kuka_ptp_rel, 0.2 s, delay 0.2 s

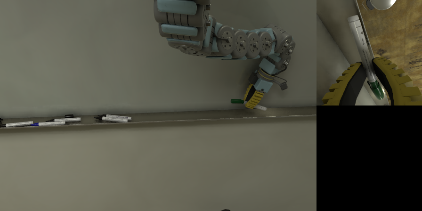R joints 19 17 17 6 36 -32 -140, 538 -333 66, 0 37 -93, -100 1 0, 13. Torso joints 437. Base. Camera -843 119 1041, 82 -6 -57, -7 -100 0

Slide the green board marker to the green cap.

PTP_REL {A1 -1.86, A2 -0.49, A3 1.46, A4 -0.44, A5 4.11, A6 1.10, A7 5.49}
GRIP(10.4)
SET_base({forward 0.0, left -0.3, turn_left -0.01})
